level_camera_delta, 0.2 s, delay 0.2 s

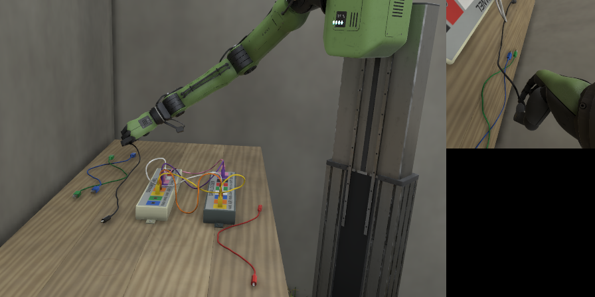R -326 425 1534, -63 65 44, -53 6 -85, 3, tips 18 34 106, 19 57 108, 7 45 62, -11 43 55. Base. Camera 543, 1 27 96, 100 -4 0

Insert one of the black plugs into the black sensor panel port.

R536478484460487486497t501515492i502486490m500499500r500500500 B500500500
